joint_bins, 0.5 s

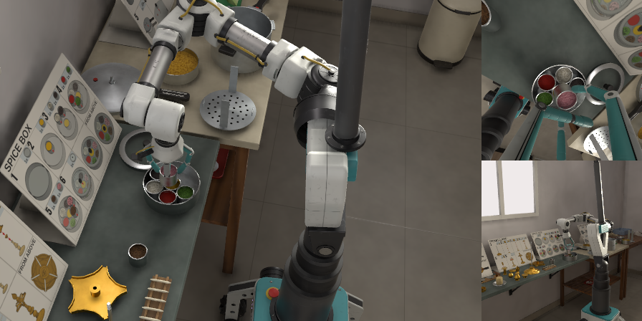R joints 108 32 -97 114 -86 98 -14, 428 -91 97, 2 -23 -97, 9 -97 23, 65, tips 0 53 155, 28 14 200, -28 14 200. Torso joints 249. Camera 246 1029 1479, 0 -66 -76, -99 -9 8

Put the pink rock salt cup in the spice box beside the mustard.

127 146 126 134 128 129 144 72 128 128 128 128 128 128 128 128 128 128
